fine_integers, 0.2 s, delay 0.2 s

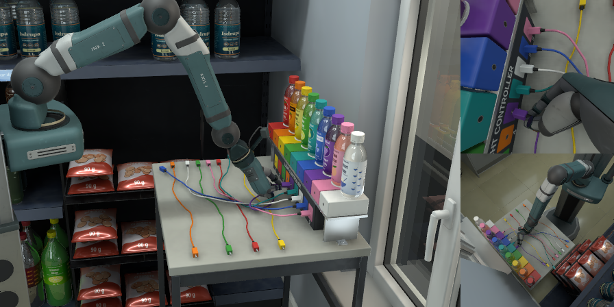R 654 -188 38, 83 26 -49, -22 -66 -72, 0, tips 16 35 125, 18 51 126, 7 44 70. Base. Camera -174 -1384 752, 45 80 -39, 87 -48 1
65420,-18810,3797,-21695,7476,-10722,0,1581,3510,12474,1761,5119,12560,652,4369,7014,0,0,0

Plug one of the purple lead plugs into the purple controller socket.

65608,-18758,3876,-21693,7458,-10755,0,1652,5315,11875,2011,3289,11768,652,4372,6610,1,0,0
